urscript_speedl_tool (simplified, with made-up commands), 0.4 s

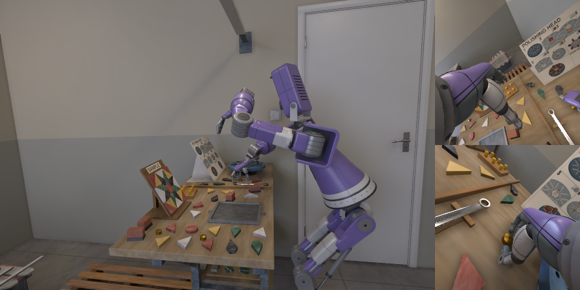R 124 480 1603, 0 100 0, -100 0 -7, 22, tips 17 21 107, 17 73 107, 7 43 74, -10 40 66. L 61 137 1446, 0 100 0, 98 0 -21, 96, tips 15 12 123, 21 -106 124, 4 -106 125, -13 -107 122. Base. Camera 480, -1 15 99, 100 5 0

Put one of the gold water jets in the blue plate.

right: speedl(in_tool([0.000, 0.000, 0.003, 0.00, 0.00, 0.00]), a=5)
right: rq_move(214)
right: set_thumb([0.002, 0.012, 0.000])
right: set_index([0.003, -0.013, -0.002])
right: set_middle([0.000, 0.000, 0.000])
right: set_ring([0.000, 0.000, 0.000])
left: speedl(in_tool([0.000, 0.000, 0.000, 0.00, 0.00, 0.00]), a=5)
left: rq_move(0)
left: set_thumb([0.000, 0.000, 0.000])
left: set_index([0.000, 0.000, 0.000])
left: set_middle([0.000, 0.000, 0.000])
left: set_ring([0.000, 0.000, 0.000])
set_base([0.000, 0.000, 0.000])
